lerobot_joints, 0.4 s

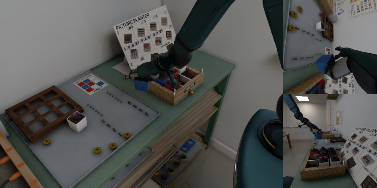R joints 20 24 131 -23 -50, 528 -189 189, 15 -55 -82, 95 31 -3, 70, tips 17 40 122, 26 143 97, 5 107 125. Torso joints 701. Base. Camera 220 476 730, 35 -68 -65, -89 -45 -1
{"j1.pos": 20.1, "j2.pos": 24.1, "j3.pos": 131.3, "j4.pos": -23.1, "j5.pos": -50.4, "grip.pos": 73, "thumb_x.pos": 16.9, "thumb_y.pos": 40.2, "thumb_z.pos": 122.5, "index_x.pos": 26.4, "index_y.pos": 143.3, "index_z.pos": 96.9, "middle_x.pos": 4.8, "middle_y.pos": 107.4, "middle_z.pos": 124.7, "t1.pos": 701.3, "forward.pos": 0.0, "left.pos": 0.0, "turn_left.pos": 0.0}

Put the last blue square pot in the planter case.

{"j1.pos": 33.0, "j2.pos": 24.9, "j3.pos": 130.2, "j4.pos": -23.3, "j5.pos": -49.2, "grip.pos": 58, "thumb_x.pos": 16.3, "thumb_y.pos": 45.5, "thumb_z.pos": 120.8, "index_x.pos": 26.4, "index_y.pos": 143.4, "index_z.pos": 96.8, "middle_x.pos": 4.4, "middle_y.pos": 100.6, "middle_z.pos": 125.4, "t1.pos": 701.3, "forward.pos": 0.0, "left.pos": 0.0, "turn_left.pos": 0.0}
